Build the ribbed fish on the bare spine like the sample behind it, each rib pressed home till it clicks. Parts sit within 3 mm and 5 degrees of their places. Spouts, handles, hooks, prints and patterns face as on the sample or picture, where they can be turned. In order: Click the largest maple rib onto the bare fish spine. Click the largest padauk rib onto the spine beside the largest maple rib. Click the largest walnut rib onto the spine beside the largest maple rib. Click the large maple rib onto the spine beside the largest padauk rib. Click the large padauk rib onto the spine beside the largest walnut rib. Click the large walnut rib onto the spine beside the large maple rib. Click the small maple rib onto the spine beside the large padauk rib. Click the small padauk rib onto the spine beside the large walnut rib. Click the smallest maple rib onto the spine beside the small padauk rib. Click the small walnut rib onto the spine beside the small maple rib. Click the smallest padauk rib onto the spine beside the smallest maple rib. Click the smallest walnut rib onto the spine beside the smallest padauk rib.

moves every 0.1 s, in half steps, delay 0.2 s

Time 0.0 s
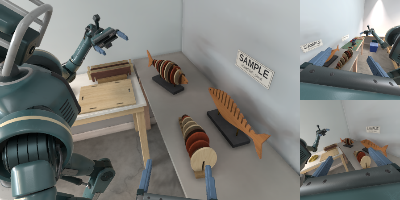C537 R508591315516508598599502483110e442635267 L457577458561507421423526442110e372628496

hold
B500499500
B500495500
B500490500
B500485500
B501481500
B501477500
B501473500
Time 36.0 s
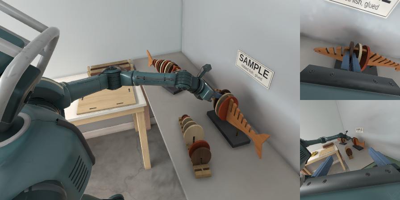C537 R534591259516508598599502484110e469635212 L568634430580556522526500403006e451605435

L498548500495498510500
L498564500495498514500
L496576500495500516500
L496580500495500518500
hold
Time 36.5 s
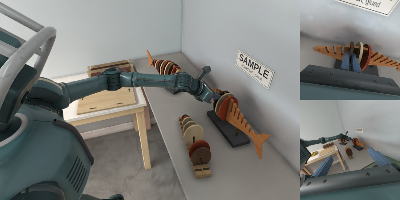C537 R533591259516508598599502484110e468635212 L568635430580556522526500403007e451605434

hold
hold
L498546500498504508500
L498524500500502502500
L498508500500502498500
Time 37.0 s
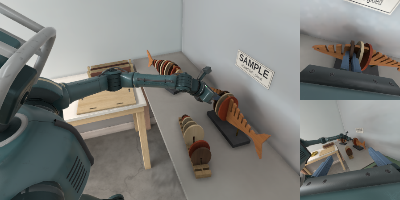C537 R533591259516508598599502484110e468635212 L568636430579557522527500404007e452606434

L500494500500502496500
L500492500
hold
hold
L500492500502502496510
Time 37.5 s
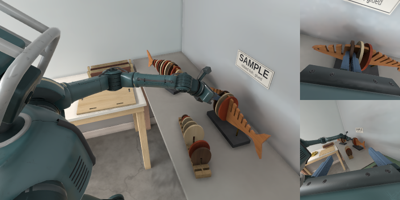C537 R534591259516508598599502484110e469635211 L568636430579557522527500404007e451605434

L500492500502502496506
hold
L500502500
L500498500
L494484498
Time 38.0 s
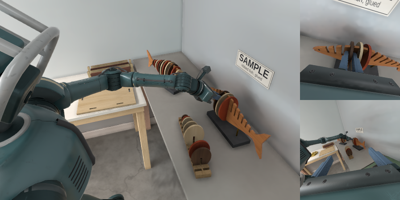C537 R534591259516508598599502484110e469635212 L568635430580556522526500404013e451605435

L490466497
L486448495e493470514
L479442491
L458454471500502500500
L437472448500504500500
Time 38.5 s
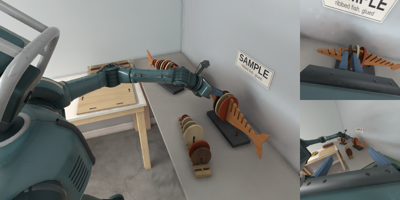C537 R534591259516508598599502484110e469635212 L564624428580555522526500403013e449600438

L426486433500508500500
L422494427500510500500
L420500423500510500500
L420502423500510500500
L420508423498510500500
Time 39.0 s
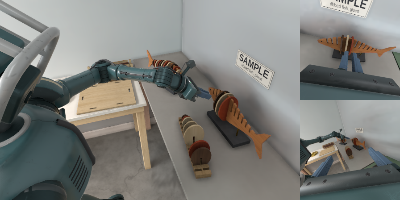C537 R534591259516508598599502484110e469635212 L544620410582555516519500402013e438600444

L422516425498510500500
L432534428500510502500
L450548439500508500500
L474552460500506500500
L495544484
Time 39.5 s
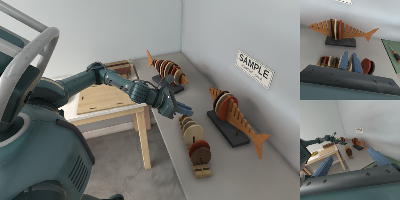C537 R534591259516508598599502484110e469635212 L527627393583555509511500401013e433605445

L502528494
hold
hold
hold
L504510500
L508524500498500500500
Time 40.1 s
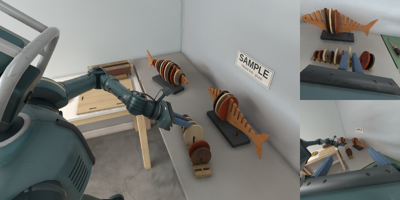C537 R534591259516508598599502484110e469635212 L527633391583555508510500400013e433608444

L512538501
L512542503
L512538501
L510530501
L504518500
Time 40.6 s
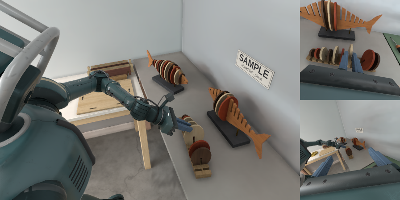C537 R534591259516508598599502484110e469635212 L529642391583555508510499400013e433612442

hold
hold
L500500500500500500487
hold
hold
hold
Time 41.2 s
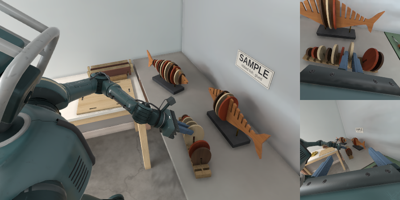C537 R534591259516508598599502484110e469635212 L530644391583555508510499400007e433613442

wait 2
L500496500
L500482500
L500464500
L500442502
L502426502500498500500
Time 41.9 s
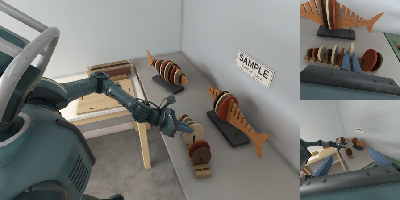C537 R534591259516508598599502484110e469635212 L530640391583555508510499400006e434612442

L508410504500496500500
L514398507500494500500
L521398511500492500500
L531404516502492500500
L549414525502492500500
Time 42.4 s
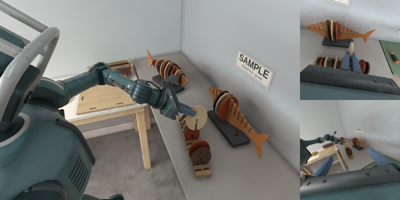C537 R534591259516508598599502484110e469635212 L533616393583555511514499401006e440600443

L564426534500492500500
L580450541500492498500
L589470545500492498500
L595490548500492498500
L595500548500492498500
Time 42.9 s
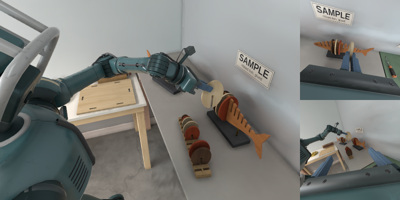C537 R534591259516508598599502484110e469635212 L553599403581555518522499402006e450591438

L593510546502492500500
L582516541
L554526527500498498500
L523532511
L506524502
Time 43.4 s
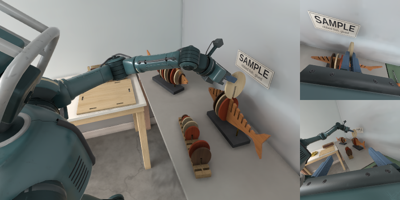C537 R534591259516508598599502484110e469635212 L573602413580555522526500404006e461591428

L500510500
hold
hold
L498514500
L498528500
